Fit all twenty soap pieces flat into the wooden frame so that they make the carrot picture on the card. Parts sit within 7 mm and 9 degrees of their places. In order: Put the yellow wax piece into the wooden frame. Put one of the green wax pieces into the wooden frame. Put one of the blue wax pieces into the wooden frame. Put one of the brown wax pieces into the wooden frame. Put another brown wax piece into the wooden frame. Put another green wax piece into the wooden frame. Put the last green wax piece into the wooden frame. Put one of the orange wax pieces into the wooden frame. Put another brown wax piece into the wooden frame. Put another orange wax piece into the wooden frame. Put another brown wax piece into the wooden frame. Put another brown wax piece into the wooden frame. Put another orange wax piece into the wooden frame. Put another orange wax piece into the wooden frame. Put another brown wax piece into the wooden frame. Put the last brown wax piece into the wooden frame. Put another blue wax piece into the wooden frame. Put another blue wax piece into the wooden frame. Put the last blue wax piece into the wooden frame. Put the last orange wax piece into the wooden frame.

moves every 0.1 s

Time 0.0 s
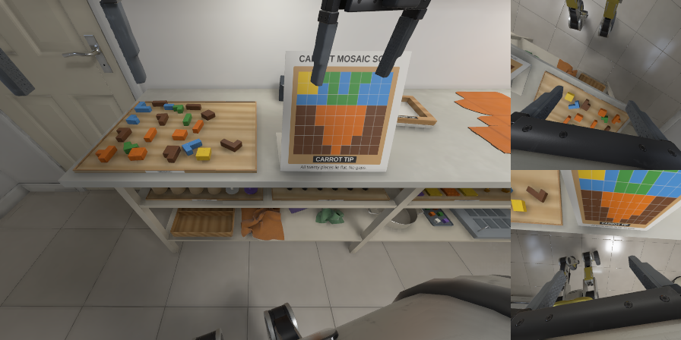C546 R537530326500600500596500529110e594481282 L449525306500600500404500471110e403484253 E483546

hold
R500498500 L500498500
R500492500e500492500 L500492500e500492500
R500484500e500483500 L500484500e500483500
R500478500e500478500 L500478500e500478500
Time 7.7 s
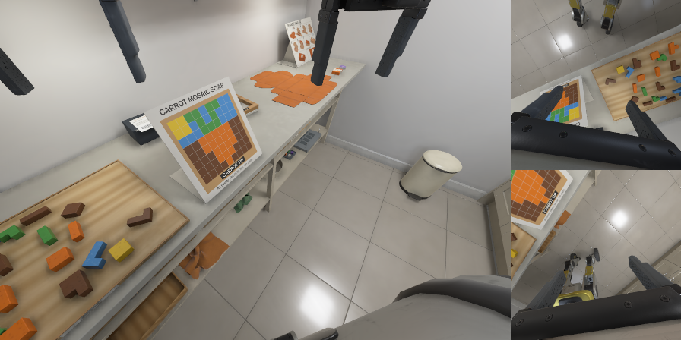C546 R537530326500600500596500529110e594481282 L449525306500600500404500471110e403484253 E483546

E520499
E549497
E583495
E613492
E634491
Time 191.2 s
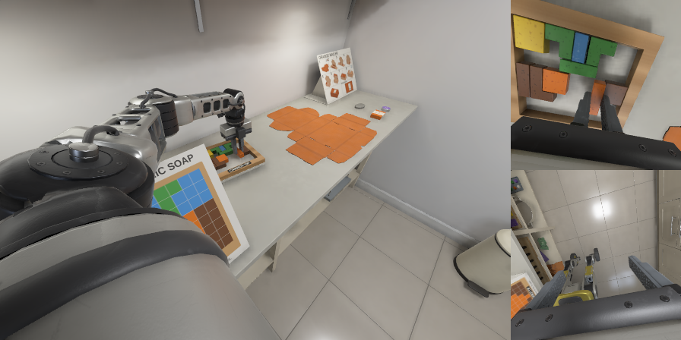C542 R603532235500600500566500425110e586482165 L482617405502600500583498556018e446548343 E549542

L501505501
hold
L500501500
hold
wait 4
L500500499
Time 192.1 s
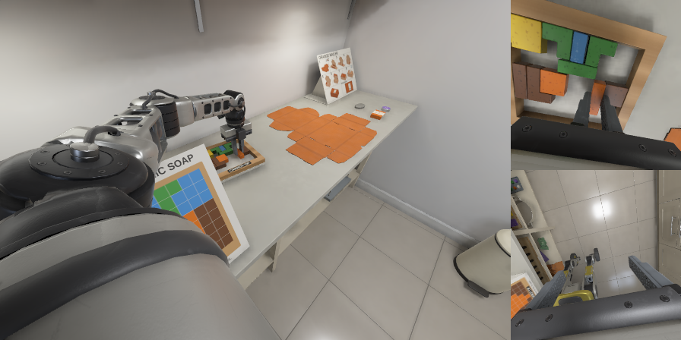C542 R603532235500600500566500425110e586482165 L482618405502600500583498556018e446549343 E549542

hold
hold
L499500500500500500510
L499500500500500500507
hold
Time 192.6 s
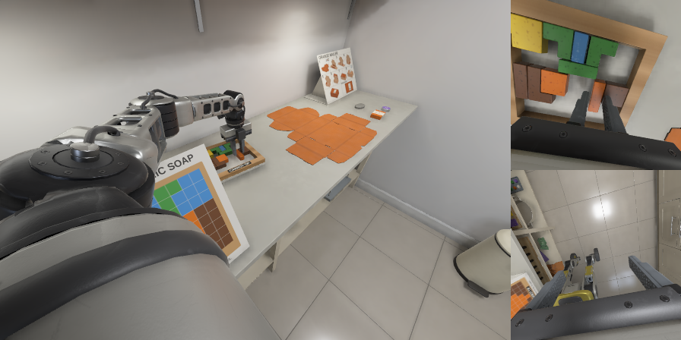C542 R603532235500600500566500425110e586482165 L482618405502600500583498556025e446548343 E549542

hold
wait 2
L506485498499497500505
L515470496499493500500
L532463491500487500500
L547464486500482501500
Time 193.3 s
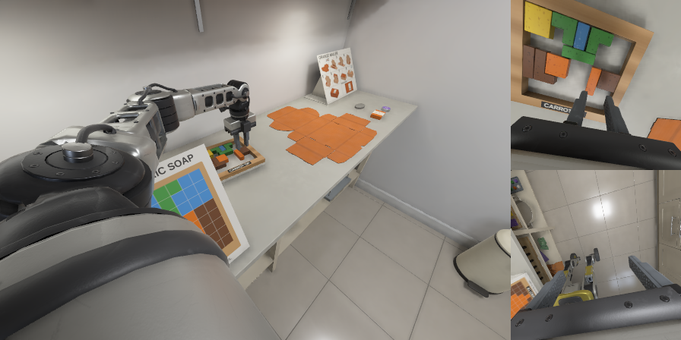C542 R603532235500600500566500425110e586482165 L489608403502600500576498564030e447546344 E549542

L557466483500484500500
L558469483500490500500
L549474485
L537481489499499500500e526492503
L520490494
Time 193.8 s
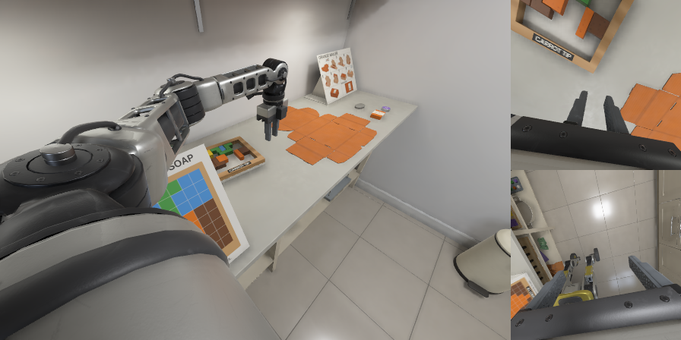C542 R603532235500600500566500425110e586482165 L516593395502600500565499576030e461542347 E549542

L507497498
hold
hold
L500500500 B499500501
B496500506
B490500515
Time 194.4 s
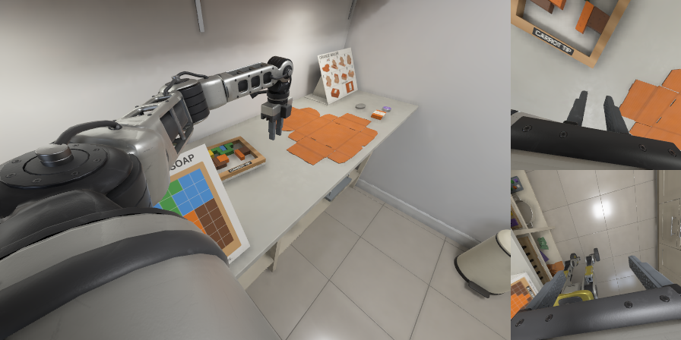C542 R603532235500600500566500425110e586482165 L518592394502600500565499576030e462542347 E549542

B483500526
L498499500 B476499537
R499499500 L497499500 B469498547
B463498555
R499500500 B459498562
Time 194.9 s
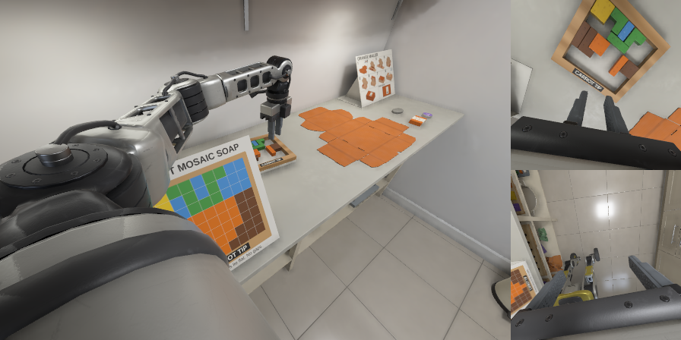C542 R603532235500600500566500425110e586482165 L517592394502600500565499576030e462541347 E549542

L499500499500499500500 B455497568
B452497574
B450497577
R499499500 L499500500 B449496579
B448496579
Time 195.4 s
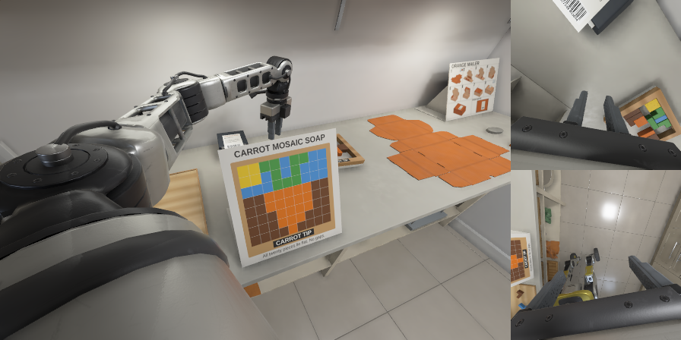C542 R603532235500600500566500425110e586482165 L517592394502600500564499577030e462542347 E549542

B449496577
B451497574
B455497570
B459497564
B463498556
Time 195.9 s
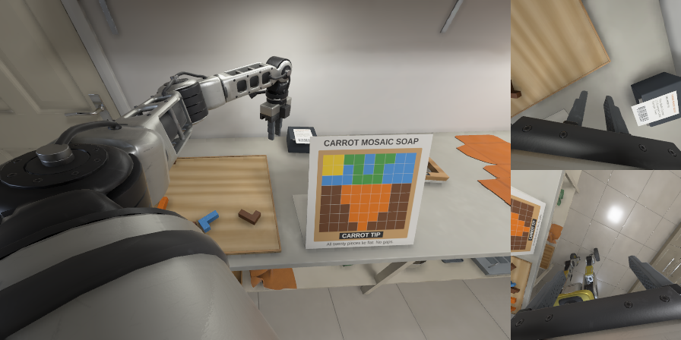C542 R603531235500600500566500425110e586482165 L517592394502600500564499577030e462542347 E549542

R501501499 L502499499 B468499548
B475499539
B482499529
R502501500 L502501501 B488500518
R502501499 L503501500500501500500
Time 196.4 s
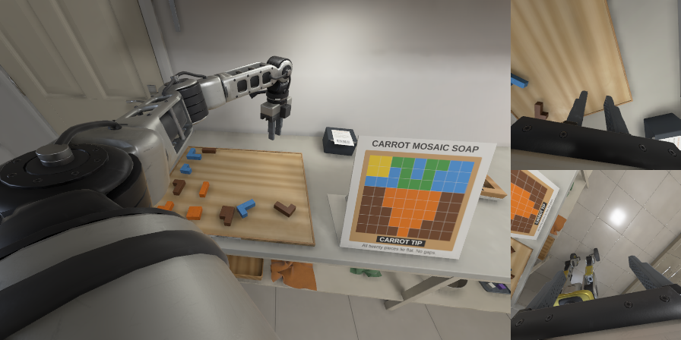C542 R603532235500600500566500425110e586482165 L518592394502600500564499577030e462542347 E549542

hold
R501500500
hold
hold
hold
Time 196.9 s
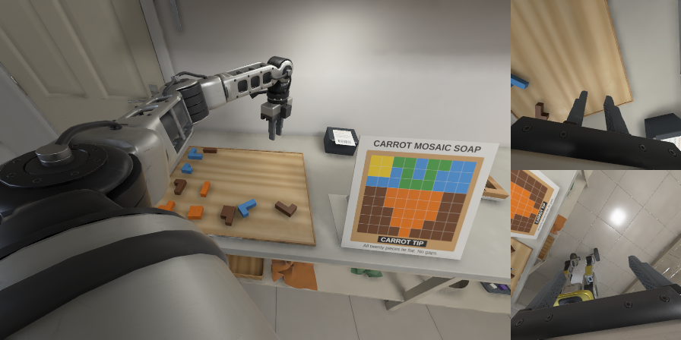C542 R603532235500600500566500425110e586482165 L518592394502600500565499576030e462542347 E549542

hold
hold
L501505484
L503510465
L504515449
L505518440
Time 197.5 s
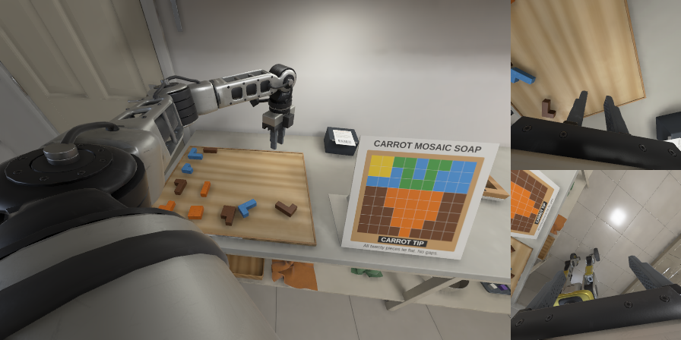C542 R603532235500600500566500425110e586482165 L519595384502600500565498576030e455544346 E549542

L505520435
L506521434
L505522434
L505523438
L504525451
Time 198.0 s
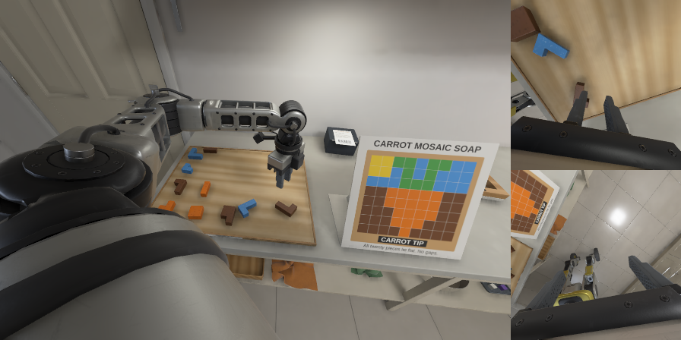C542 R603532235500600500566500425110e586482165 L522607346502600501565498576030e449548344 E549542

L504524466
L502515482
hold
hold
hold
hold
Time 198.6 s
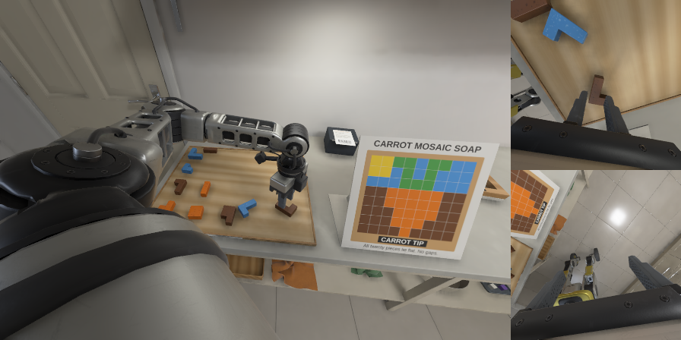C542 R603532235500600500566500425110e586482165 L523614337502600500565499576030e450551344 E549542

hold
L501500501
hold
hold
hold
L500509500
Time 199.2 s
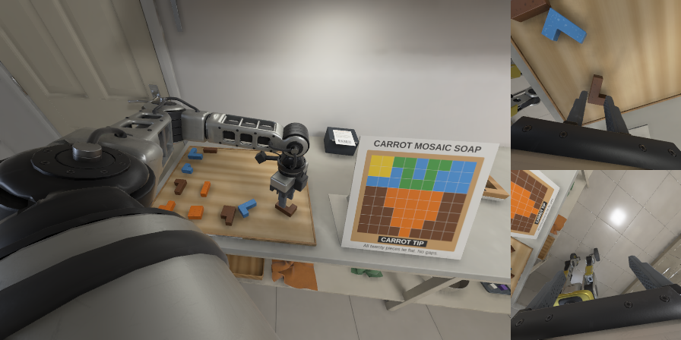C542 R603532235500600500566500425110e586482165 L523614337502600500565499576030e450552344 E549542

L499518500
L499520500
L500515500
L500509500
hold
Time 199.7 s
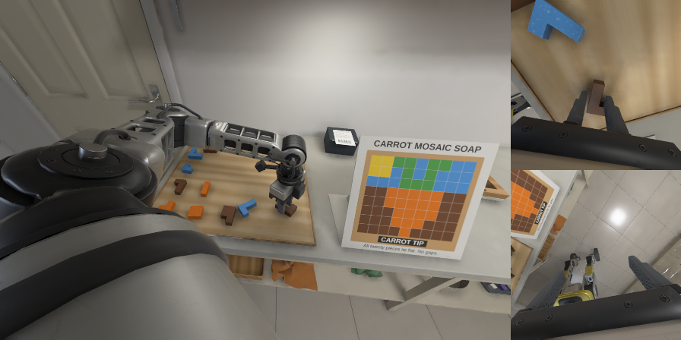C542 R603532235500600500566500425110e586482165 L523622337502600500565499576030e451554343 E549542

hold
hold
L500500500500500500470
hold
hold
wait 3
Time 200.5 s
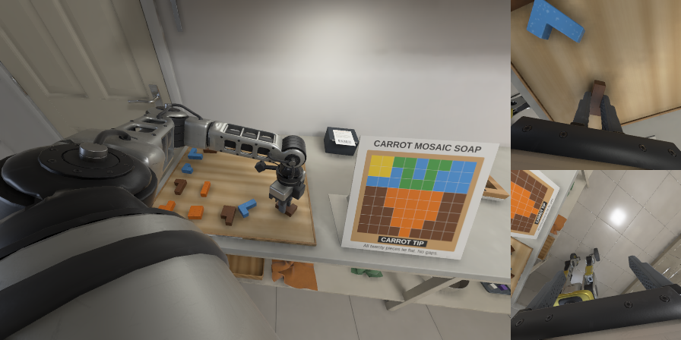C542 R603532235500600500566500425110e586482165 L523622337502600500565499576018e451554343 E549542

L500484501500502500500e498491502
L500468504500507500500e497483504
L500462517500518500500e496484503
L500466530501530500500e498487502
L500476539501537500500e500489502
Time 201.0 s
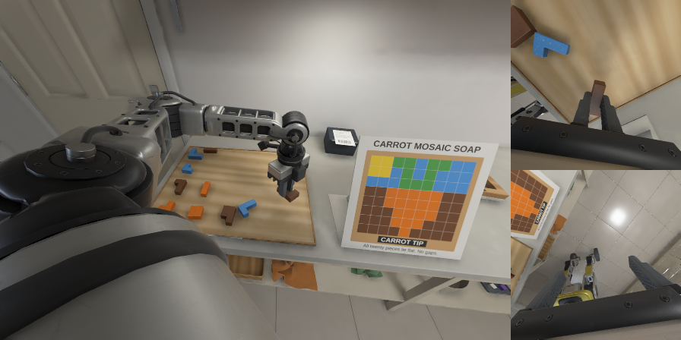C542 R603532235500600500566500425110e586482165 L523608344502600500582498557018e449548344 E549542

L500486542501540500500e503493502
L497492541501541500500e504494502
L494494540501542500500
L489495538502542500500
L485495537502542499500
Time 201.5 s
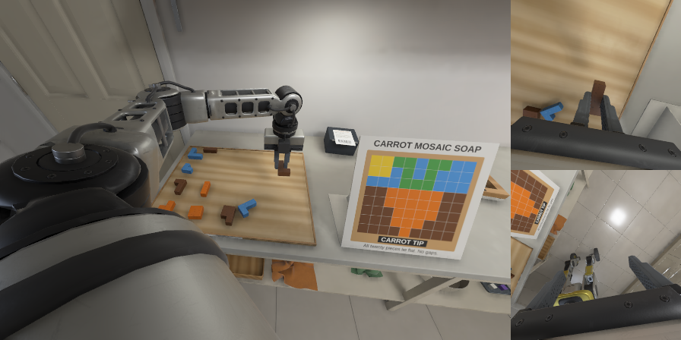C542 R603532235500600500566500425110e586482165 L520603366502600499599498484018e450545345 E549542

L481495536501542500500
L478495536501542500500
L474495537501541500500
L471495537502538500500
L473496532501531500500
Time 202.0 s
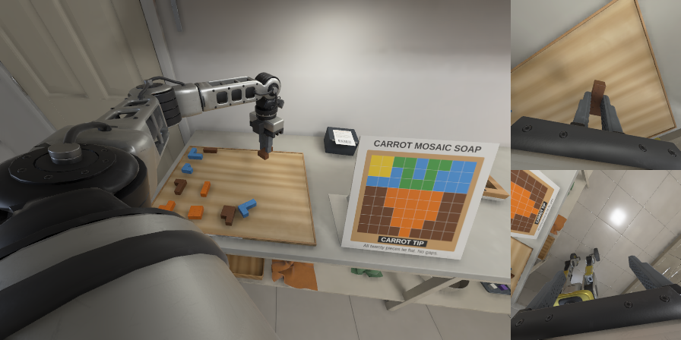C542 R603532235500600500566500425110e586482165 L507600386502600499561498421018e447543345 E549542

L477496525501522500500
L486498514501512500500
L495499505
L500500500500501500500
L501500500
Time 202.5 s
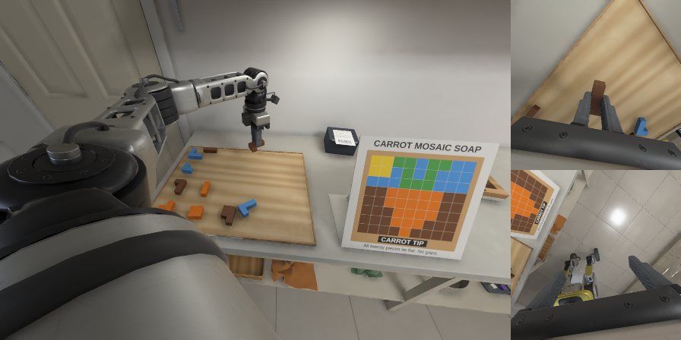C542 R603532235500600500566500425110e586482165 L501599393502600500543499410018e446542344 E549542

hold
B501500499
B504500494
B511500483
B520499470
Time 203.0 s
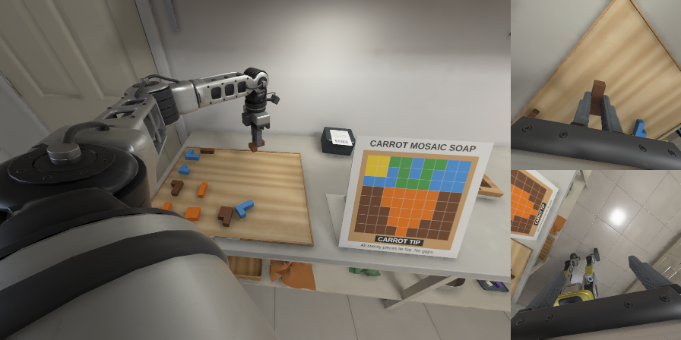C542 R603532235500600500566500425110e587482165 L501599393502600500543499410018e449542346 E549542

R502501500 L503501500 B528499458
B534499448
B539498439
B544497432
R501500499 L502499500 B548497427
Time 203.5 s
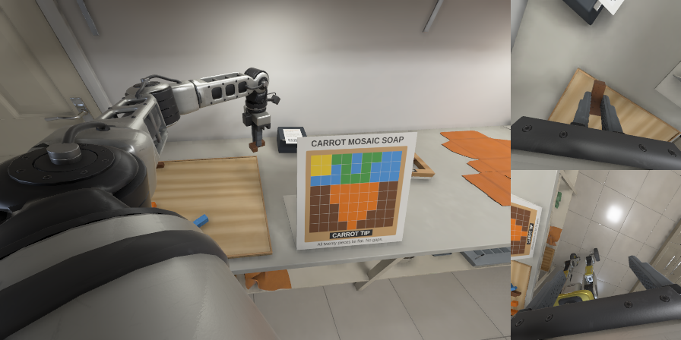C542 R603532235500600500566500425110e586483165 L502599393502600500543499410018e447542345 E549542

B550497424
B550496423
B549496425
B546497428
B543497433
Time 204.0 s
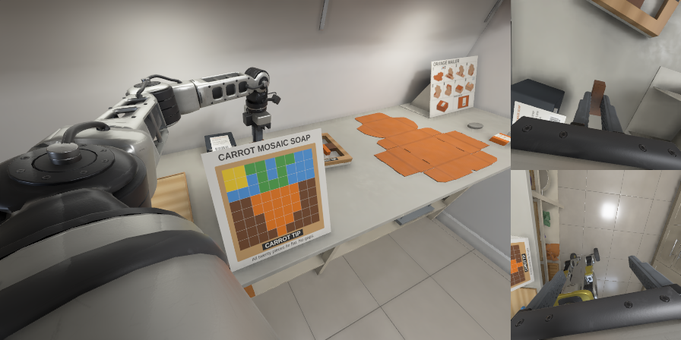C542 R603532234500600500566500425110e586483163 L502599393502600500543499410018e452542347 E549542

L499500500 B539498440
B533498449
B526499460
R499500500 L498499499 B518499471
L497499499 B510500483
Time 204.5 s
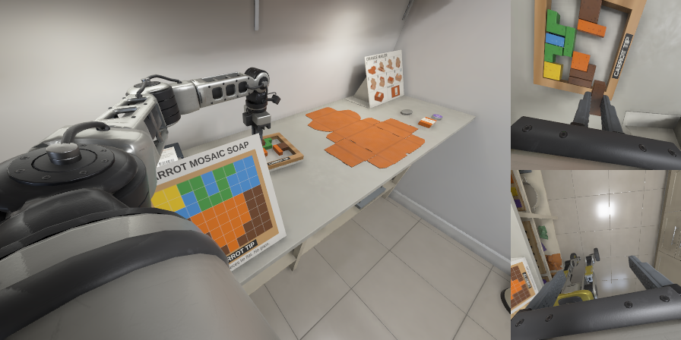C542 R603532235500600500566500425110e586483164 L501599393502600500543499410018e447542344 E549542

L497500500
R498499500
hold
hold
hold
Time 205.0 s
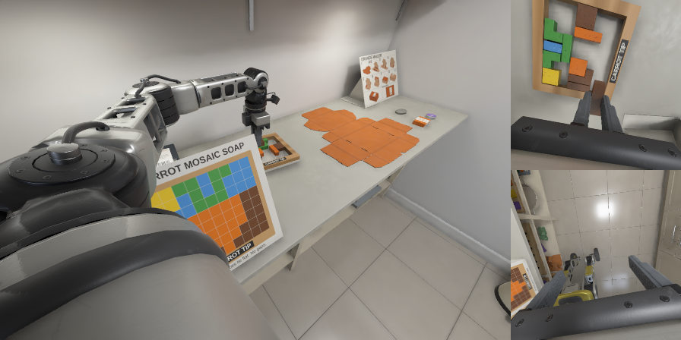C542 R603532235500600500566500425110e586482165 L501599393502600500543499410018e447542344 E549542

L501510500
L502520501
L502524501
L502521501
L502518501
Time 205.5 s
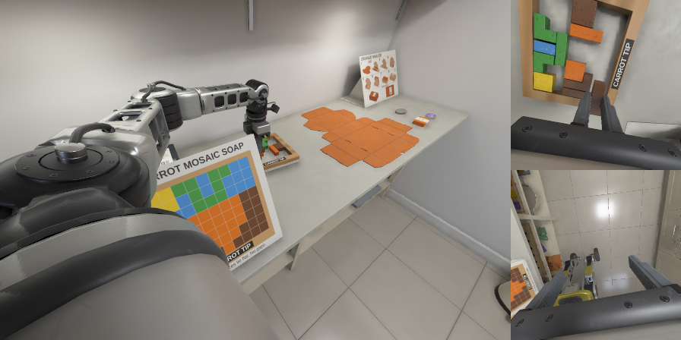C542 R603532235500600500566500425110e586482165 L502607393502600500543499410018e448545344 E549542

L502514501
L501511501
L501508500
hold
L500501500
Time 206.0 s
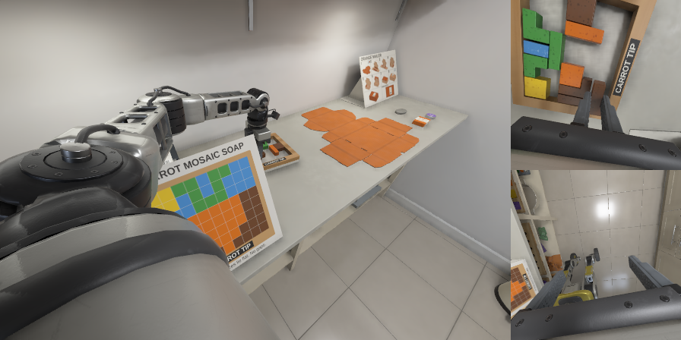C542 R603532235500600500566500425110e586482165 L502613394502600500543499410018e450547344 E549542

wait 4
L500500499
L499500499
hold
hold
hold
L500501500
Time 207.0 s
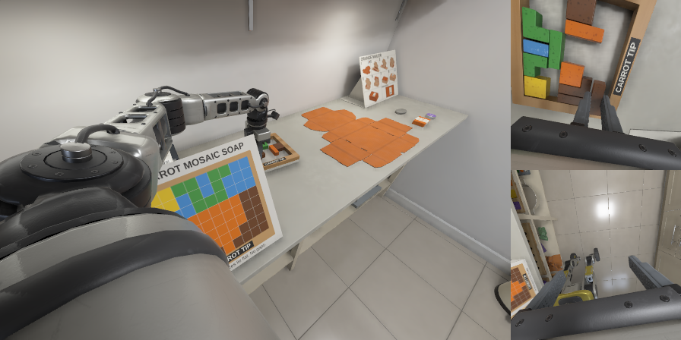C542 R603532235500600500566500425110e586482165 L502614393502600500543499410018e449547344 E549542

L499502500
L499503500
L499502500
L500502500
L500503500
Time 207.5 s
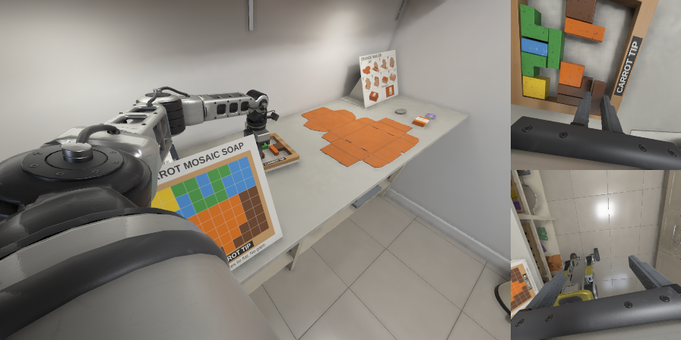C542 R603532235500600500566500425110e586482165 L502615394502600500543499410018e449547344 E549542

L500505500
L500505500
L500505500
L499506500
L498506500
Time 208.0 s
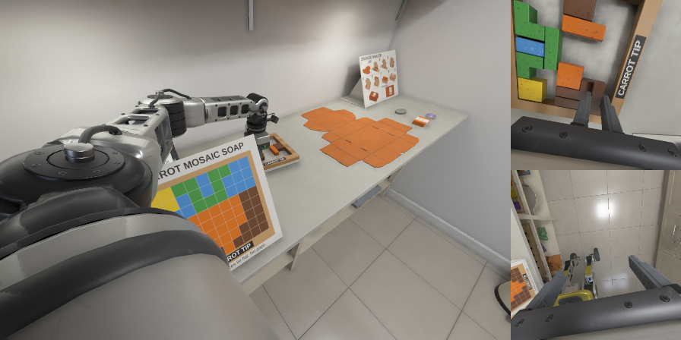C542 R603532235500600500566500425110e586482165 L502618394502600500543499410018e450548344 E549542

L499503500
hold
L500500500
hold
L500500500500499500510
L500500500500499500507
L500500500500500500500
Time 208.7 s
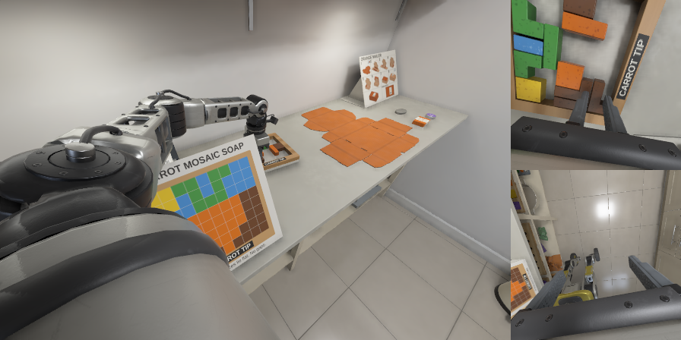C542 R603532235500600500566500425110e586482165 L502618394502600500543499410026e450549344 E549542

hold
hold
hold
L497489499500501500505
L491479496500504500500
L476476490500510500500
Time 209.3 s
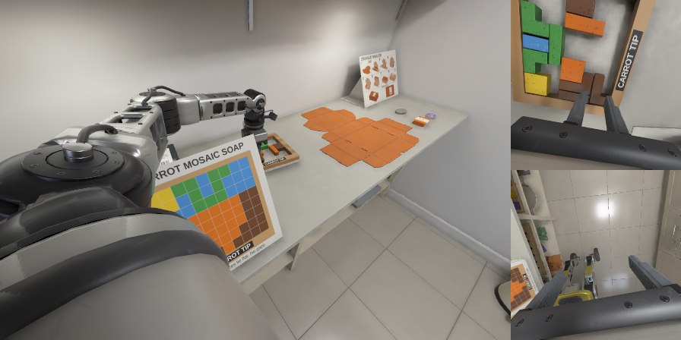C542 R603532235500600500566500425110e586482165 L499613392502600500539499408030e447547344 E549542

L461479484500516500500
L453483481500518500500
L450487480500516500500
L450489479500510500500
L452490480
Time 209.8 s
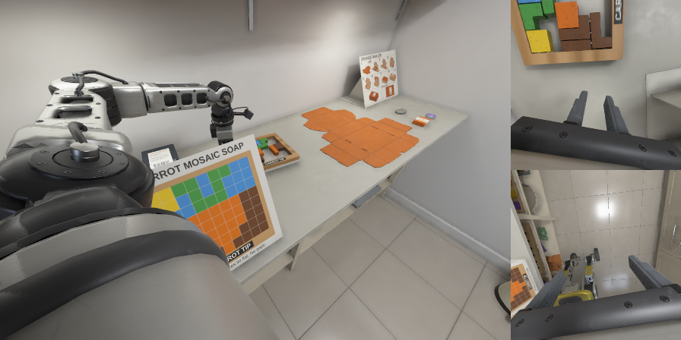C542 R603532235500600500566500425110e586482165 L473604382502600501515500401030e423537334 E549542

L460492483
L470495487499500500500
L484497494
L495499498
hold
hold
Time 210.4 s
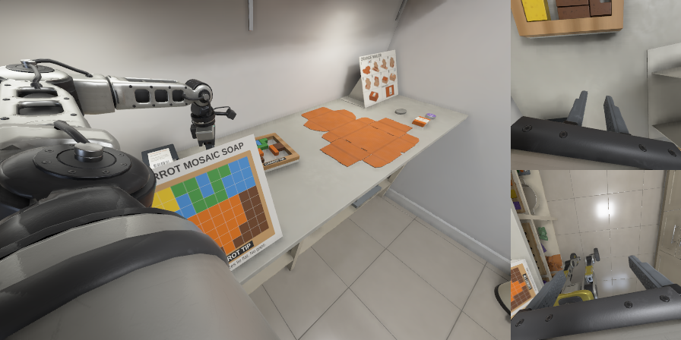C542 R603532235500600500566500425110e586482165 L462602377502600500515500401030e413531326 E549542

B499500501
B494500508
B486500521
L498500500 B477499537
R498499500 B469498550
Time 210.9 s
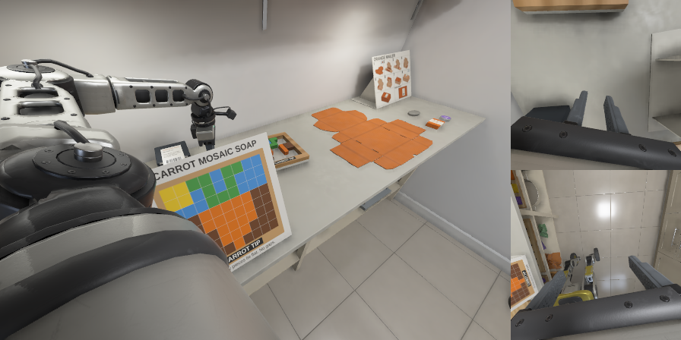C542 R603532235500600500566500425110e586482165 L462602377502600500515500401030e413531326 E549542

L498500499 B462498560
R499500500 B457498567
L498499499 B455497572
B455497572
B457497568
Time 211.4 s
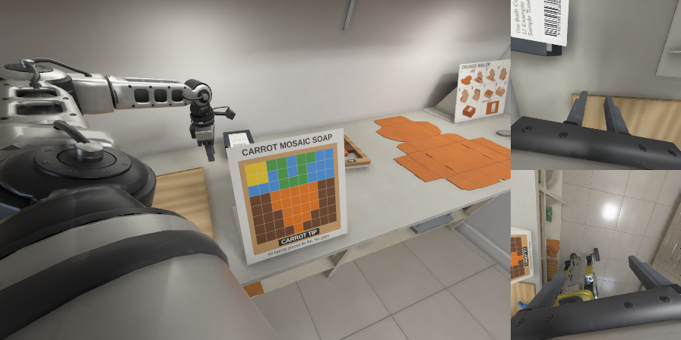C542 R603532235500600500566500425110e586482165 L462602377502600500515500401030e413531326 E549542

R501500500 B461498561
B467498552
L502500501 B475499540
R502501500 B485499526
R502501500 B494500511
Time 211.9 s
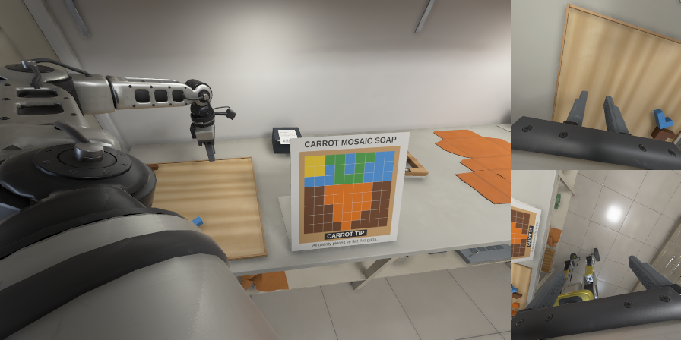C542 R603531235500600500566500425110e587482166 L462602378503600500515500401030e414531326 E549542

R502501500 L503501501
hold
hold
hold
L499486500
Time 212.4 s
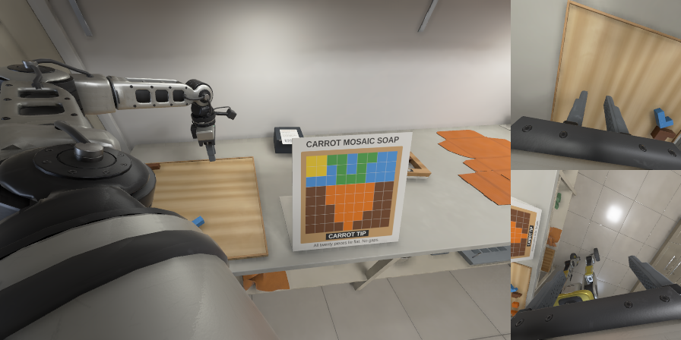C542 R603532235500600500566500425110e586482165 L462602378502600500515500401030e413531326 E549542

L496471499
L486459497
L474458495
L460476492
L450498490
